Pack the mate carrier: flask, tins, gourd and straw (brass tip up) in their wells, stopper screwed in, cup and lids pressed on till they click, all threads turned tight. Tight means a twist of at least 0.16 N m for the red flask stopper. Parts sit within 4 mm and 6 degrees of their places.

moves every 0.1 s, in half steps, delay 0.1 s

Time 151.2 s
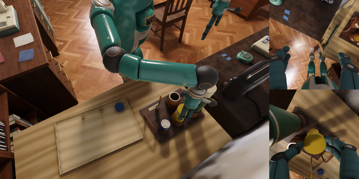C557 R551648316501600499463499407054t500465645i512535646m488536646e480592341 L595615415500600499439499420126t500575645i512426647m488426647e605570488

R500526502
R500522502
R500520500
R500518500
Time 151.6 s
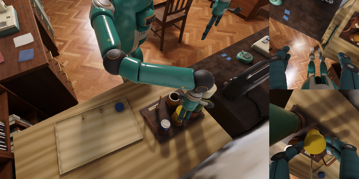C557 R551653317501600499463499407054t500465645i512535646m488536646e480594341 L595615415500600499439499420126t500575645i512426647m488426647e605570488

R500514500
R500510500
R500504500
hold
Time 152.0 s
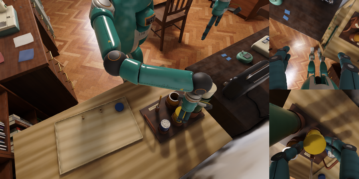C557 R551656317501600499463499407053t500465645i512535646m488536646e480596341 L595615415500600499439499420126t500575645i512426647m488426647e605570488

hold
Rt500510498i500492499m500491499
Rt500499500i500499500m500499500
Rt500499500i500501500m500501500
Rt500498500i500503500m500503500
